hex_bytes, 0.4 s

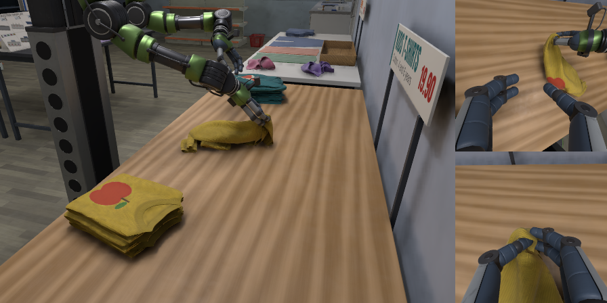R 125 411 1057, 70 71 -9, -12 0 -99, 0, tips 0 -5 140, 12 7 144, -12 8 144. L 24 302 1299, 38 76 -52, -62 -21 -76, 39, tips 0 29 146, 12 -28 147, -12 -28 147. Base. Camera 504, 0 45 89, 100 0 0

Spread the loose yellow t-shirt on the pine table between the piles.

7FF8007FB800800800FFF8008008008008008008008008007FF80A8018107ED805AE2800800800800800800800800800800800800
